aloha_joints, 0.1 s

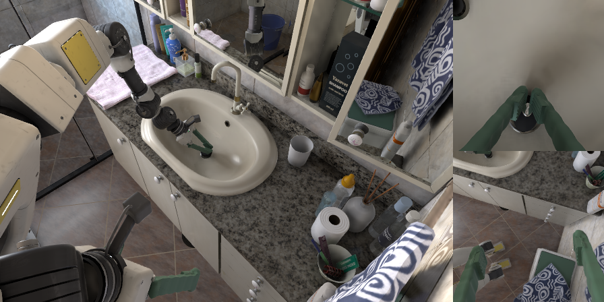R joints 150 25 -79 120 -71 25 -56, 427 -10 1272, 14 41 -90, 97 -25 4, 124. L joints 52 83 -99 89 28 -7 -91, 409 666 724, 69 2 -72, 2 -100 -1, 4. Torso joints 463. Camera 553 -154 1770, -5 62 -79, 99 10 2
[0.912, 1.444, -1.733, 1.558, 0.487, -0.130, -1.592, 0.03, 2.626, 0.433, -1.372, 2.095, -1.235, 0.438, -0.979, 1.00, 0.463]

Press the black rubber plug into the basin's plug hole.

[0.903, 1.429, -1.733, 1.540, 0.494, -0.128, -1.589, 0.04, 2.626, 0.433, -1.372, 2.094, -1.235, 0.438, -0.980, 1.00, 0.463]
